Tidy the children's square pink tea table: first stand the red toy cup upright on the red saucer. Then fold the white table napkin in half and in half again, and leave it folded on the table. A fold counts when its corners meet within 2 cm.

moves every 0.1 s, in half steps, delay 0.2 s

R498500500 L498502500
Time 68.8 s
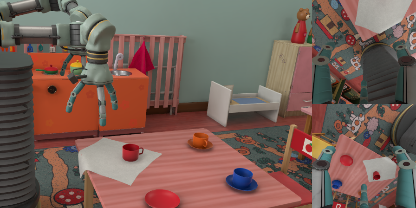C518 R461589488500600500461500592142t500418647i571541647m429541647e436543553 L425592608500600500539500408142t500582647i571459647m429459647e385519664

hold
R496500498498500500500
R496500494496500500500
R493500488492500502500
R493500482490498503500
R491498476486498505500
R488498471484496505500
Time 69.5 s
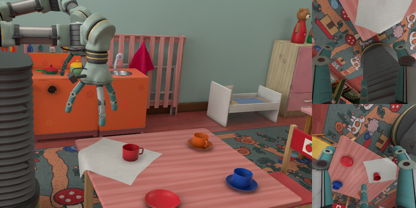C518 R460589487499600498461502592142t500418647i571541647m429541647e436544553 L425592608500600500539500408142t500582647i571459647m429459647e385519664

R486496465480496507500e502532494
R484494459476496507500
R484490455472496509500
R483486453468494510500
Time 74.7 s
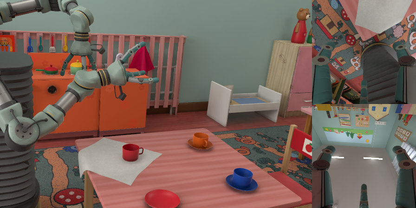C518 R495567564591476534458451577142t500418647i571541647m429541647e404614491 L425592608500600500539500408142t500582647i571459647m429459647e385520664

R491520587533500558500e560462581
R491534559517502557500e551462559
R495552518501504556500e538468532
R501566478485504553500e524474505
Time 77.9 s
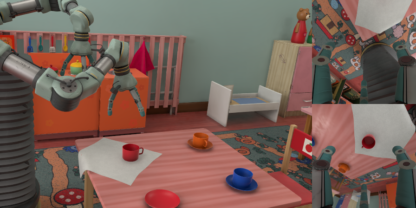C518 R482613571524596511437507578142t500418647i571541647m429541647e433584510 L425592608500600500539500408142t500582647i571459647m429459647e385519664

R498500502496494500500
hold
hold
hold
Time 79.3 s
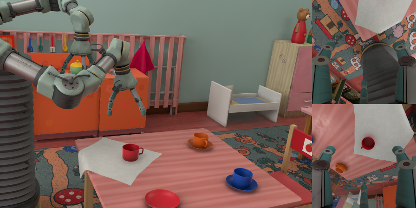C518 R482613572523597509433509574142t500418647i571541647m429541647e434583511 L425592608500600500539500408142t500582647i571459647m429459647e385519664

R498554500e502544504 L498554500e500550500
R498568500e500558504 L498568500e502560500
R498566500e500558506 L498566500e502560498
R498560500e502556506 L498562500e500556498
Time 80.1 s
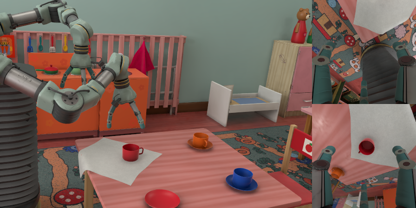C518 R482627572523597509433509574142t500418647i571541647m429541647e433596511 L425607608500600500539500408142t500582647i571459647m429459647e385533664

R498550500e504546506 L498550500e498548500
R498544500e506542506 L498544500e498544498
R498532500e506530506 L498532502e496534498
hold
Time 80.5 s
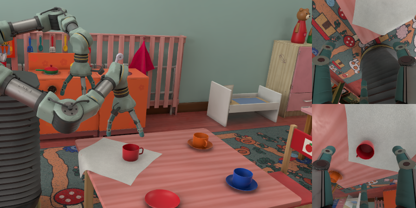C518 R481636572523597509433509574142t500418647i571541647m429541647e433605511 L425615608500600500539500408142t500582647i571459647m429459647e385542664

hold
hold
hold
L498504500
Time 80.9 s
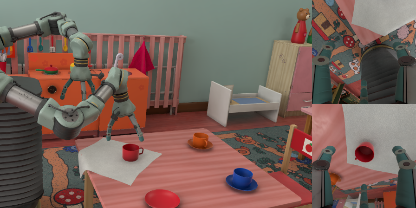C518 R482640572523597509433509574142t500418647i571541647m429541647e434609511 L425619608500600500539500408142t500582647i571459647m429459647e385547664

hold
R500504502t500504500i497498500m503498500
R504518504t500512500i490494500m510494500
R512536505i490494500m510494500
R516554507t500510500i491495500m509495500
R518566507t500507500i491495500m509495500
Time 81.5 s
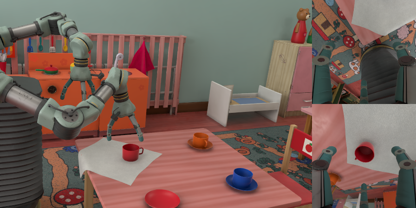C518 R482640572523597509433509574138t500423647i567538647m433538647e434610511 L425619608500600500539500408142t500582647i571459647m429459647e385547664

R512570507t500505500i491495500m509495500
R508570504t500505500i491495500m509495500
R502564502t500506500i492496500m508496500
R500556500t500507500i497498500m503498500
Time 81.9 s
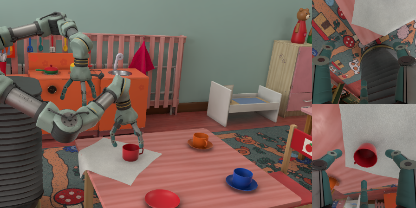C518 R485650573522597509433508574111t500435647i555531647m445531647e431615514 L425619608500600500539500408142t500582647i571459647m429459647e385547664

R498540500t500508500i497498500m503498500
Rt500499500i497498500m503498500
Rt500501500i491495499m509495499
Rt500503500i496498500m504498500
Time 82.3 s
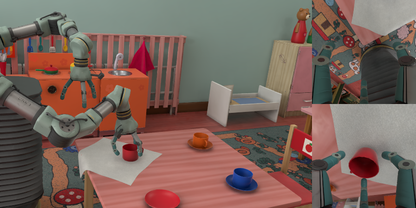C518 R485659573522597509433509574097t500443647i548528647m452528647e429619515 L425619608500600500539500408142t500582647i571459647m429459647e385547664

Rt500512500i491495500m509495500
Rt500511500i490494500m510494500
Rt500510500i490494500m510494500
Rt500512500i495497500m505497500
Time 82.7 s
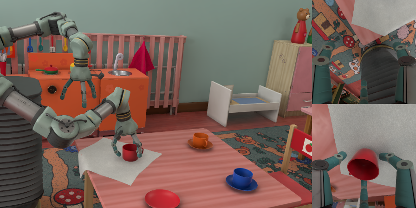C518 R485660573523597509433509574084t500447647i542524647m458524647e429620515 L425619608500600500539500408142t500582647i571459647m429459647e385547664

Rt500504500i499499500m501500500
Rt500503499i494497499m506497499
Rt500504498i489493497m511493497
Rt500507498i487492496m513492496
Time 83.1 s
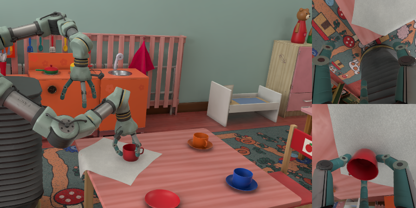C518 R485660573523597509433509574066t500457647i534521647m466521647e429620515 L425619608500600500539500408142t500582647i571459647m429459647e385547664

Rt500508498
Ri489494497m511494497
hold
hold
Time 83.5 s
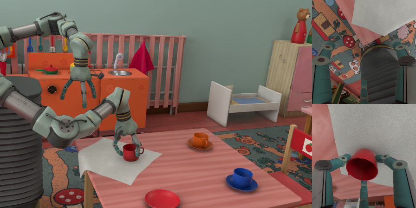C518 R485660573523597509433509574063t500456646i533519646m468518646e429620515 L425619608500600500539500408142t500582647i571459647m429459647e385547664

R502476492
R507452480
R520426455500504500500
R528416430500508500500e522452463
R541432402500516500500
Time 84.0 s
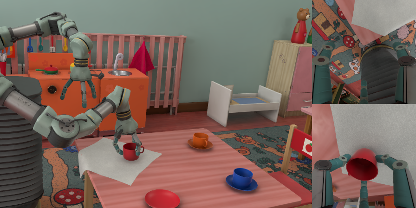C518 R485657572523597509433509574063t500457646i533519646m468518646e429618514 L425619608500600500539500408142t500582647i571459647m429459647e385547664

R548454383500522500500
R553480371500528500500
R557494365500530500500
R557502365500530500500
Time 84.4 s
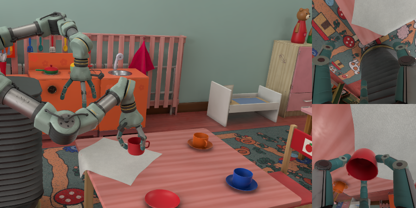C518 R491646559523597508439509578063t500457646i533519646m468518646e432612506 L425619608500600500539500408142t500582647i571459647m429459647e385547664

R557504363498530500500
R557504363498530500500
R555504363498530500500
R555504365500530498500
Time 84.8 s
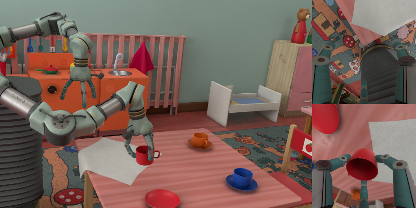C518 R501645537524597504452508587063t500457646i533519646m468518646e431609496 L425619608500600500539500408142t500582647i571459647m429459647e385547664

R555504367500530498500
R550504379500528498500
R542504396500524498500
R526502430
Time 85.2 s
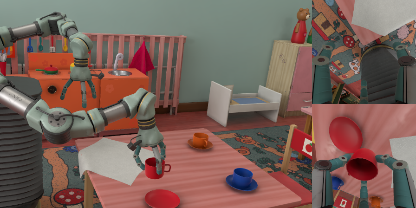C518 R510646515524597500467508594063t500457646i533519646m468518646e431604491 L425619608500600500539500408142t500582647i571459647m429459647e385547664

hold
hold
R498500498498502500500
hold
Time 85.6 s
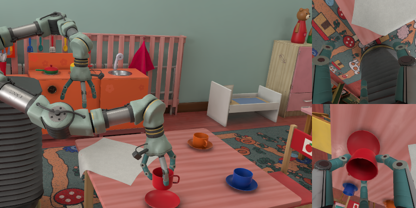C518 R516647502524597497477508597063t500457646i533519646m468518646e433600491 L425619608500600500539500408142t500582647i571459647m429459647e385547664

hold
hold
R499516490
R501532478
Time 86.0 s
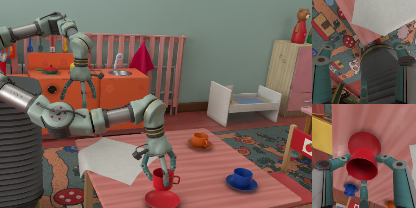C518 R516647501524597496478509597063t500457646i533519646m468518646e433600491 L425619608500600500539500408142t500582647i571459647m429459647e385547664

R501548474
R499552476
R497552486
R498548492t500506499i491495498m508496498
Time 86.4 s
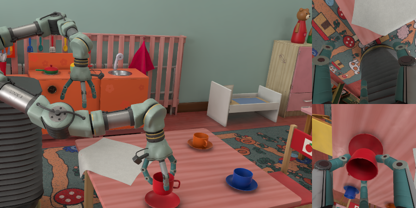C518 R516650499524597496478509597063t500457646i533519646m468518646e433601491 L425619608500600500539500408142t500582647i571459647m429459647e385547664

R498534498t500502500i497498500m503499500
Rt500499500i501500500m499500500
Rt500498500i502501500m498501500
Rt500497500i503502500m497501500
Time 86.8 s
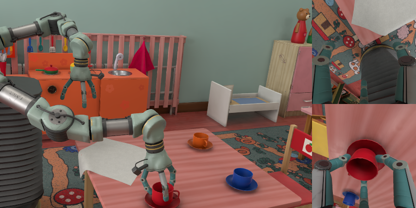C518 R516658497523597496478509597064t500456646i533519647m467519646e432603492 L425619608500600500539500408142t500582647i571459647m429459647e385547664

Rt500496500i503502500m497502500
Rt500493500i509505500m491505500
Rt500496500m492505500
Rt500499500
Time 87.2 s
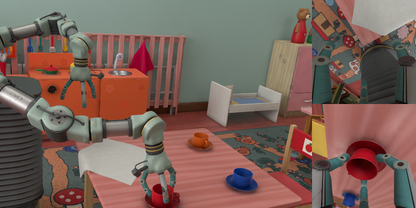C518 R516659497524597496478509597070t500453646i536521647m465520647e432603492 L425619608500600500539500408142t500582647i571459647m429459647e385547664

hold
Ri501501500
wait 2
R498474500 L505520488500506500500t500492500i493504500m507504500
R498446502 L514540471500514500500t500488500i489506500m511506500
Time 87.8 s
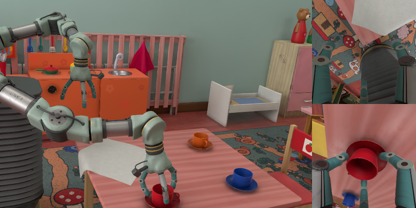C518 R516659497524597496478509597084t500450646i544525647m457525646e432603492 L425619608500600500539500408142t500582647i571459647m429459647e385547664

R496414506 L525566451500524502500t500489500i490506500m510506500
R495400512502502500500m501500500 L533582438500530502500t500491500i491505500m509505500
R492412528502514500500t500505500i494497500m506497500 L536596430500534504500t500494500i490506500m510506500
R488440547504528502500t500502500i498499500m501499500 L538598428500534502500t500495500i490506500m510506500
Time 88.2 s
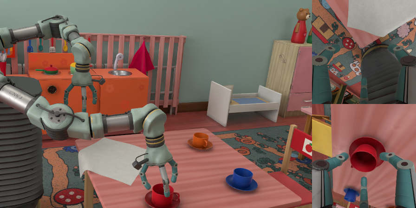C518 R516651497524597496478509597084t500450646i544525647m457525646e432602491 L428625603499600500531500405123t500570647i560465647m440465647e388550660

R486470567506540504500t500506499i493496499m507496499 L535588434500530502500t500495500i491505500m509506500
R484490577508546504500t500499500i501500500m499501500 L527572446500524500500t500493500i490506500m510506500
R482500583508548504500t500499500m498501500 L516546465500516500500t500492500i491505500m508505500
R483504587508548504500 L507524484t500492500i496502500m504502500
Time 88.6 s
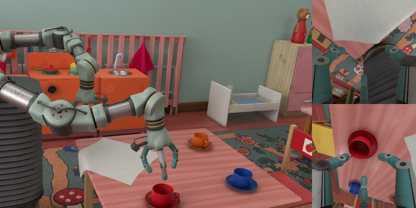C518 R515641505522597495493506600074t500454646i539523646m461522646e434598492 L434640592497600501514501401101t500563647i549472647m451472647e395560647

R483504587508550506500 Lt500492500i497502500m503501500
R483504587508550506500 Lt500496500i499500500m501500500
R483504587508550506500 Lt500500499i493504499m506504499
R481506587508550504500 Lt500499500i499501500m501501500
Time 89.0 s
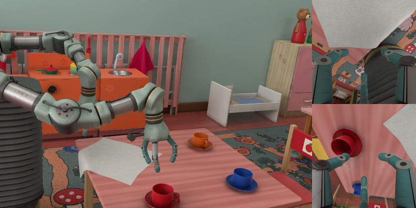C518 R512642518519598494519502598079t500452646i541524647m459524646e435600500 L436644589497600501508501400085t500553647i543475647m457475647e397565642

R481506587508550504500 Lt500497500i497502500m503502500
R481506587508550504500 Lt500490500i492504499m508505499
R483506587508550504500 Lt500499500i501500500m500499500
R483506587508550504500 Lt500499500i504498500m497498500
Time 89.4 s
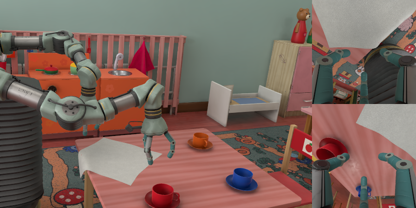C518 R510643532515599494545498589079t500452646i541524647m459524646e437600509 L436645589497600501508501400078t500550647i539477647m460477647e397565642

R483506585506548504500
R482506583506548504500 L498502500
R482504577506544504500
R484504569506540504500
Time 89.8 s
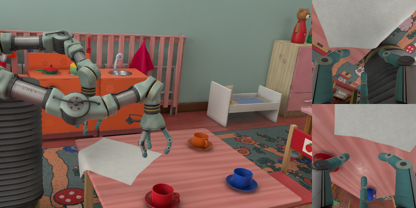C518 R507644546511599495568496573079t500452646i541524647m459524646e438600519 L436644589497600501508501400079t500548647i541477647m460477647e397565642

R488502547
R491502525504514502500
hold
R496500502
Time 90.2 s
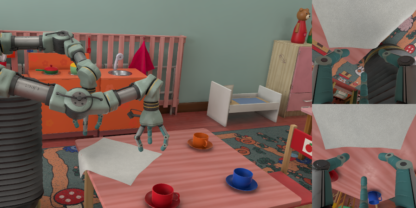C518 R506644556508600496581496558079t500452646i541524647m459524646e438598528 L436645589497600501508501400079t500548647i541476647m459476647e397565642

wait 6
L496502502
hold
hold
hold
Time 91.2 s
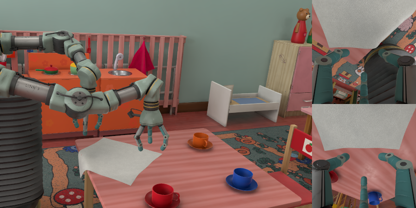C518 R505644557508600497582496557079t500452646i541524647m459524646e438598528 L436645589497600501508501400079t500548647i541476647m459476647e397565642

R488522499 L498522496
R482546499500500502500 L496546492
R474572497500500504500 L495572488
R472584498502500506500 L495584488
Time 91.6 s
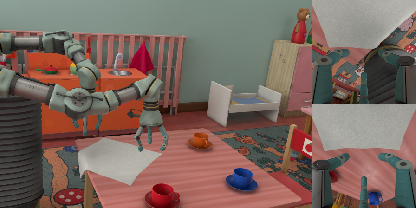C518 R505645557508600497582495557079t500452646i541524647m459524646e438598528 L436646589497600501508501400079t500548647i541476647m459476647e397565642

R476582497 L495582490
R484574499 L496574494
R490564499 L496564498
R494556500 L496556500
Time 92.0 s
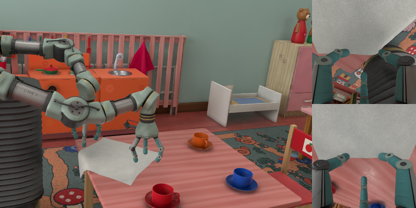C518 R501658556505600498582497557079t500452646i541524647m459524646e436606526 L435658587497600501508501400079t500548647i541476647m459476647e398573639

R496538500 L498540500
hold
hold
Ri501501500 Lt500501500
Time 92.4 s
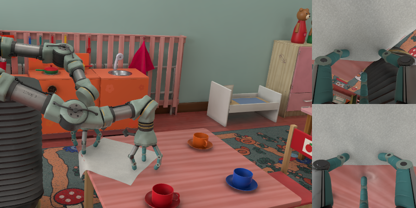C518 R501665556505600498582497557079t500452646i541523646m459524646e434609527 L435665587498600501508501400079t500547647i541476646m459476647e398579638

hold
Rt500499501i501502501
Li502502502
Lt500502500i503502502
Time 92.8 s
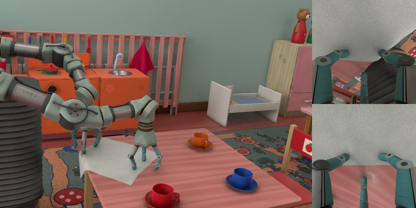C518 R501665556505600498582497557079t500452646i541523646m459524646e434609527 L435665587498600501508501400079t500547646i540475646m459476647e398580638

R496512500t500502500i497499500m503498500 L498512500t500498500i498503501m503502500
R494510500t500508499i490495499m510494499 L500510498t500492500i492507500m510506499
R492508502t500513498i484491497m516491497 L502508498t500487499i485510498m516509497
R490508503t500516497i481489496m517490496 L502508498t500484498i482512497m517510496
Rt500515497i483490496m515492496 L500508500t500484497i483510496m514508496
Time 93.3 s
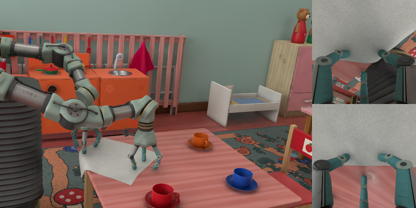C518 R500665556504600498582497558070t500455646i537522646m464521646e434608527 L436665587499600501508501400070t500544646i537477646m464479646e398580638

R492504502t500513498i487493497m511494497 L500506500t500485497i487508496m511507497
R492502502t500509500i494496500m506497500 L500506502t500490499i494504499m506503500
R492502502t500504501i499500502m501499502 L502504500t500496501i499500502m501500502
Rt500502502i502501503m498501503 Li502498503m498499503
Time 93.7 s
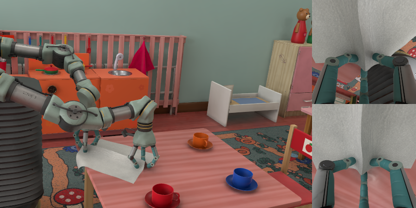C518 R499666557504600498582498557032t500471643i518511642m481511642e434610527 L436666586497600500508501400032t500528643i519489642m481489642e398580637

Ri503502502 Li503498503m497499502
R496504500t500500502i502501502m498501502 Lt500500502
Rt500493502i509505502m492505502 Lt500501502i503499502m498499501
Rt500486502i512507502m488507502
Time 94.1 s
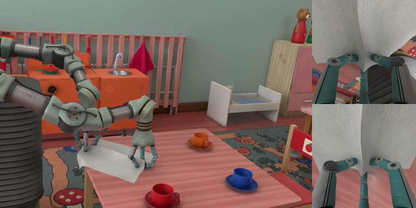C518 R499666557505600498582498557032t500474645i520511644m480512645e434611526 L437666586497600501508501400031t500525644i519489644m480489645e398580636

Rt500484502i512507501
Rt500485501i511506501 Lm499499501
Rt500489501i509505501
R496508500t500500501i499500501m504497500 L500508502t500500501i501500501m501500500
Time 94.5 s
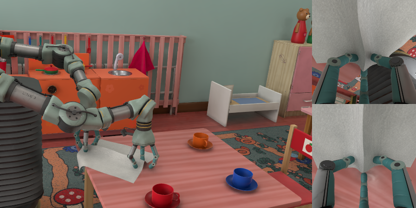C518 R499665557505600498582497557053t500465646i529517646m469518647e434611526 L437666586497600500508501400033t500525645i520488645m479488645e398580636

R492508502t500509501i491495501m511494500 L506508500t500496499i496503499m506504498
R486508503t500511501m511494500 L510508497t500491497i490506496m512507495
R486510505t500512500i490494500m511494500 L510508497t500489496i487508494m515509493
R488510503t500512500i490493500m511493500 L506506498t500491497
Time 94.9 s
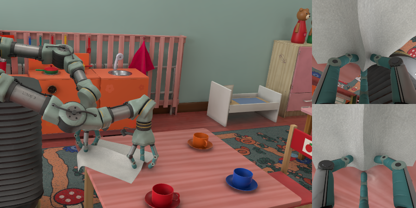C518 R498665557505600498582497557049t500465647i528517647m474515647e434611526 L437666586497600501508501400028t500523645i518489644m481489645e398580636

R490510503t500512500i490493500m510494500 L504502500t500494499i493504497m508504497
R492508502t500505500i496497500m505497499 L502502500t500495499i494503498m506504497
R492508500t500505500i496497500m506497499 L502502500m507504497
Rt500504500i496497500m506497499 L502502498t500495499i493504498
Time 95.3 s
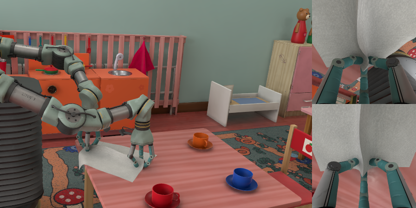C518 R497665558505600498582497557021t500479646i516510647m486508647e433612525 L439666585497600501508501400009t500514642i510494641m490494642e399581634

R492508500 L502502498t500494498i493504497m508504496
Rt500504500i496497500m505497499 L504502498
R492508502t500504500i496497500m505497499 Lt500494498i492505496m509505496
Rt500503501m505498500 L502504500
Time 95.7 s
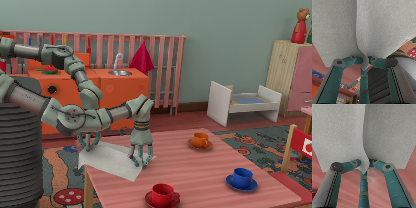C518 R497665558505600498582497557011t500484646i512508646m490505647e433613525 L439666585497600501508501400009t500513643i510494642m489494643e399581634

Rt500504500i496497500m506497499
Rt500500501m507497499 L500504500t500493497i491505496m510505495
Rt500499500i495496500m503499499
Rt500504498i495496497m508496495
Rt500510496i489493493m515492491 Li491506495
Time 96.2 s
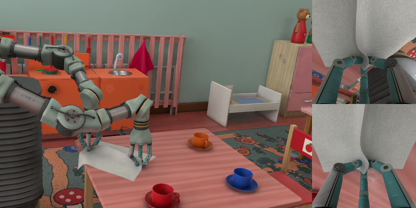C518 R496665558505600498582497557007t500487647i510507647m491505649e432613524 L440666585497600501508501400008t500513643i510494643m490495643e399581633

Rt500515493i484490489m521489487
Ri483490489m521489487 Lt500493497
Rt500514493
Rm519490487
hold
